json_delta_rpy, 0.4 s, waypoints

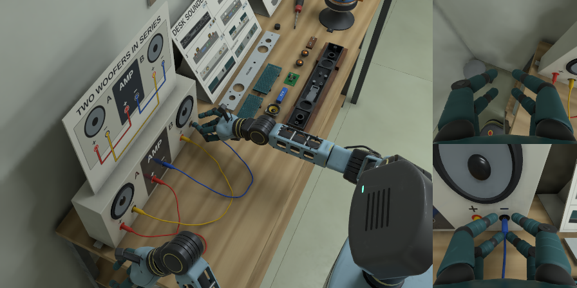R 652 -397 74, 91 4 -40, 5 -100 1, 21, tips 19 -18 131, 19 18 131, -19 9 130, -19 -8 130. L 532 153 197, 61 28 -74, 42 -91 0, 22, tips 19 19 131, 19 -20 131, -19 -19 131, -19 19 131. Base. Camera 142 387 1266, 29 -50 -81, -87 -49 -1

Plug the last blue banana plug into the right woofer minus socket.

{"right": {"position": {"x": 14.2, "y": 1.0, "z": 1.6}, "rotation": {"roll": 0.0, "pitch": -0.1, "yaw": 0.0}, "thumb": {"thumb_x": 0.0, "thumb_y": -0.8, "thumb_z": -0.1}, "index": {"index_x": 0.0, "index_y": 0.9, "index_z": -0.1}, "middle": {"middle_x": 0.0, "middle_y": -16.8, "middle_z": -8.8}, "ring": {"ring_x": 0.0, "ring_y": 16.7, "ring_z": -8.7}}, "left": {"position": {"x": 0.2, "y": 0.0, "z": -0.2}, "grip": 0.19, "thumb": {"thumb_x": 0.0, "thumb_y": 0.8, "thumb_z": 0.0}, "index": {"index_x": 0.0, "index_y": 0.3, "index_z": 0.0}, "middle": {"middle_x": 0.0, "middle_y": -0.3, "middle_z": 0.0}, "ring": {"ring_x": 0.0, "ring_y": 0.1, "ring_z": 0.0}}, "base": {"forward": -0.1, "left": 0.0, "turn_left": 0.0}}
